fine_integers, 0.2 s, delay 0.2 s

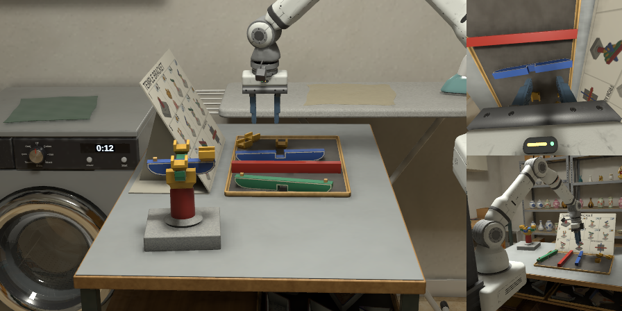R 608 -250 124, 0 -10 -99, 100 2 0, 46. Base. Camera 534 1645 648, 8 -95 -31, -100 -8 -2
60764,-25025,12373,21459,21912,-1124,4553,0,0,0

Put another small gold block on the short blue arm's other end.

58320,-33723,9231,21540,21643,-1353,4553,15,0,0
